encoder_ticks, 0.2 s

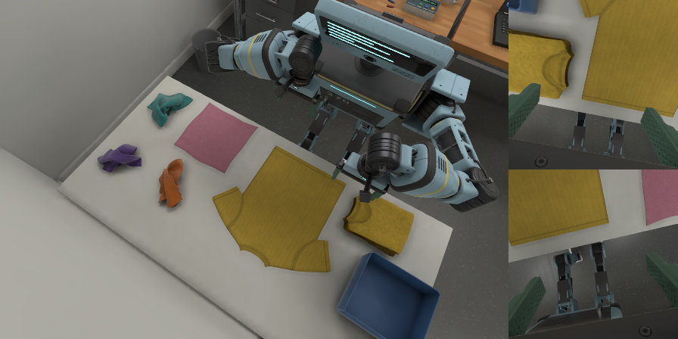R joints 135 33 -60 119 -57 115 -83, 341 -141 1137, 0 0 -100, 0 -100 0, 110. L joints 132 29 -70 95 105 -115 71, 482 139 1114, 0 0 -100, 0 -100 0, 110. Torso joints 377. Base. Camera 897 55 1898, -35 -22 -91, -54 84 1
3583,2426,1366,3406,1402,3355,1107,110,3551,2384,1257,3133,3244,739,2860,110,377,0,0,2048

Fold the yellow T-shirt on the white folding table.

3588,2424,1368,3411,1408,3353,1116,110,3553,2388,1260,3144,3249,739,2867,110,377,18,-6,2052
